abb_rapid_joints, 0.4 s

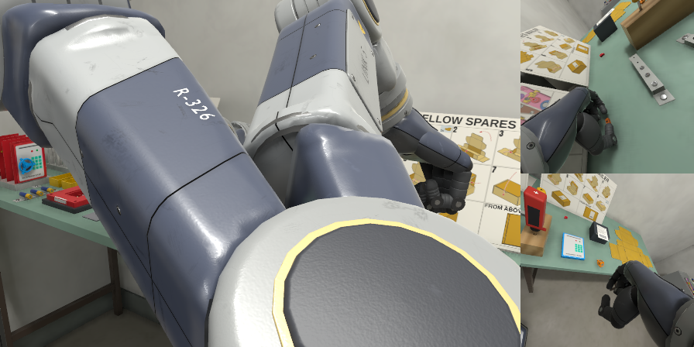R joints 61 69 -77 131 51 -90 49, 406 -170 241, 0 0 -100, 99 17 0, 4, tips 18 33 106, 18 61 108, 6 44 74, -10 40 66, -21 39 59. L joints 33 52 30 28 20 -80 -98, 566 446 1, 8 -7 -99, -74 66 -11, 10, tips 17 -29 107, 17 -65 108, 7 -44 75, -10 -40 66, -21 -39 60. Torso joints 621. Base. Camera 142 -566 428, 25 93 -27, 97 -26 -1
T_ROB_R: MoveAbsJ [61.2,68.7,-77.4,130.8,51.1,-89.8,49.3], vmax, fine, tool0;
T_ROB_R: g_MoveTo 4.4;
T_ROB_R: Set_thumb [17.9,32.9,106.3];
T_ROB_R: Set_index [17.9,61.0,108.2];
T_ROB_R: Set_middle [6.5,43.6,74.2];
T_ROB_R: Set_ring [-9.9,40.1,66.0];
T_ROB_R: Set_little [-21.5,38.8,59.3];
T_ROB_L: MoveAbsJ [32.8,52.2,30.4,28.1,20.1,-79.6,-97.9], vmax, fine, tool0;
T_ROB_L: g_MoveTo 10.1;
T_ROB_L: Set_thumb [17.4,-29.2,106.8];
T_ROB_L: Set_index [17.4,-64.9,108.2];
T_ROB_L: Set_middle [6.6,-43.8,74.5];
T_ROB_L: Set_ring [-9.7,-39.8,66.0];
T_ROB_L: Set_little [-21.0,-38.6,59.6];
Set_torso [621.2];
Set_base [0.0,0.0,0.0];

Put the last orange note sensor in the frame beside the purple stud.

T_ROB_R: g_MoveTo 4.5;
T_ROB_R: Set_thumb [18.0,32.2,106.3];
T_ROB_R: Set_index [17.6,60.9,108.2];
T_ROB_R: Set_middle [6.4,43.8,73.7];
T_ROB_R: Set_ring [-10.0,40.7,65.5];
T_ROB_R: Set_little [-21.2,38.9,59.3];
T_ROB_L: MoveAbsJ [32.9,52.3,30.4,27.9,20.1,-79.6,-97.9], vmax, fine, tool0;
T_ROB_L: g_MoveTo 3.2;
T_ROB_L: Set_thumb [17.4,-34.2,106.8];
T_ROB_L: Set_index [18.4,-59.4,108.2];
T_ROB_L: Set_middle [6.6,-43.9,74.5];
T_ROB_L: Set_ring [-9.8,-39.7,66.0];
T_ROB_L: Set_little [-20.6,-38.5,59.0];
